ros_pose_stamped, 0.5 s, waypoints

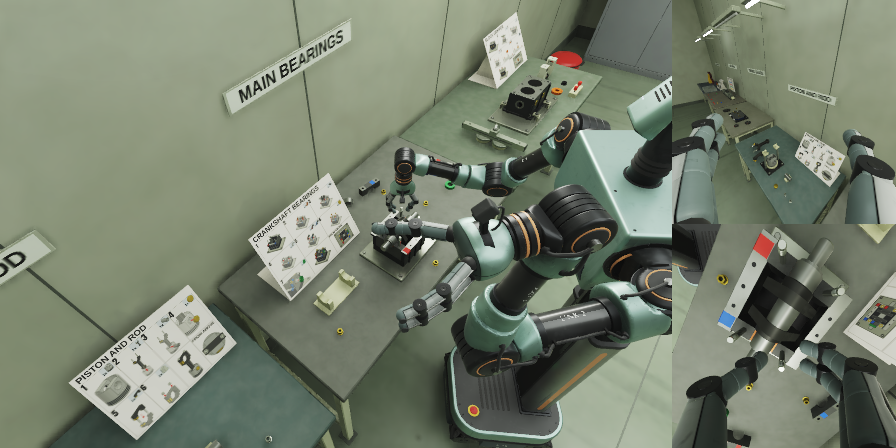R 506 -371 201, -1 0 -100, 100 2 -1, 34, tips 0 -26 145, 12 25 147, -12 25 147. L 556 350 879, 95 25 -17, 25 -97 -6, 126, tips 0 75 145, 12 -74 147, -12 -74 147. Base. Camera 574 637 1315, 12 -63 -77, -99 -10 -7
right_pose: {position: {x: 0.5056, y: -0.3715, z: 0.2011}, orientation: {x: -0.699, y: -0.715, z: 0.003, w: 0.001}}
right_gripper: {position: 0.0340}
right_thumb: {thumb_x: 0.0000, thumb_y: -0.0263, thumb_z: 0.1452}
right_index: {index_x: 0.0115, index_y: 0.0249, index_z: 0.1466}
right_middle: {middle_x: -0.0115, middle_y: 0.0248, middle_z: 0.1469}
left_pose: {position: {x: 0.5556, y: 0.3499, z: 0.8788}, orientation: {x: -0.759, y: -0.077, z: -0.638, w: 0.103}}
left_gripper: {position: 0.1261}
left_thumb: {thumb_x: 0.0000, thumb_y: 0.0751, thumb_z: 0.1454}
left_index: {index_x: 0.0115, index_y: -0.0741, index_z: 0.1465}
left_middle: {middle_x: -0.0115, middle_y: -0.0741, middle_z: 0.1465}
base: {forward: 0.0000, left: 0.0000, turn_left: 0.000}

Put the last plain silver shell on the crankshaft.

right_pose: {position: {x: 0.4750, y: -0.4503, z: 0.1871}, orientation: {x: -0.926, y: -0.379, z: 0.000, w: 0.001}}
right_gripper: {position: 0.0341}
right_thumb: {thumb_x: 0.0000, thumb_y: -0.0264, thumb_z: 0.1451}
right_index: {index_x: 0.0115, index_y: 0.0255, index_z: 0.1466}
right_middle: {middle_x: -0.0115, middle_y: 0.0249, middle_z: 0.1468}
left_pose: {position: {x: 0.5557, y: 0.3497, z: 0.8787}, orientation: {x: -0.760, y: -0.077, z: -0.637, w: 0.103}}
base: {forward: -0.0001, left: -0.0002, turn_left: 0.000}
